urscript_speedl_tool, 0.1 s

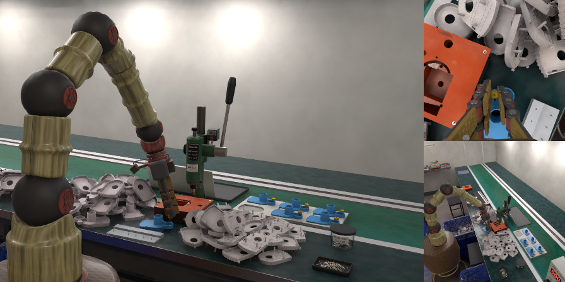R -115 538 1506, 26 96 1, 6 0 -100, 11. Base. Camera 596, 1 20 98, 100 -3 0

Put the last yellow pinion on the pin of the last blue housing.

speedl(in_tool([-0.006, -0.001, 0.018, 0.00, 0.00, 0.00]), a=5)
rq_move(254)
set_base([0.000, 0.000, 0.00])
